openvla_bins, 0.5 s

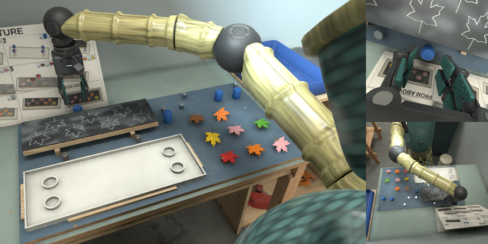R -345 -87 976, -5 78 62, -92 21 -34, 46. Camera 649, 4 -78 -62

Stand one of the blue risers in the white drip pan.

127 130 133 147 124 134 104
